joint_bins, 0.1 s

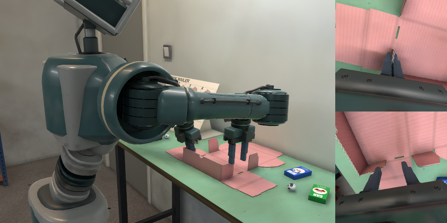R joints 85 23 -98 80 89 -81 -33, 508 -94 65, -4 0 -100, 100 0 -4, 50. L joints 80 34 -101 104 62 -72 77, 470 115 26, 25 0 -97, 1 -100 0, 2. Torso joints 382. Base. Camera -277 -779 504, 56 79 -25, 82 -58 -1

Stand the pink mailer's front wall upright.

131 129 129 130 127 127 129 116 128 128 128 128 128 128 128 0 128 128 128 128
